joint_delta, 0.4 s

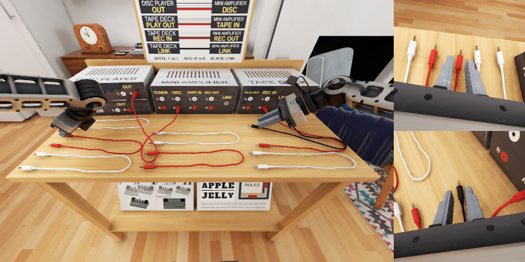R joints 93 61 -103 84 -43 54 -68, 529 -238 31, 23 70 -67, 95 -32 0, 21. L joints 110 47 -127 94 -116 96 128, 494 421 30, 10 73 -67, 99 -15 -1, 21. Torso joints 223. Base. Head -1 41. Camera 124 -1 344, 75 -1 -66, -2 -100 0

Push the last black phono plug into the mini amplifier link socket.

R494486478495514474483500 L489492478482500473509500 T499 B500500500 E501499
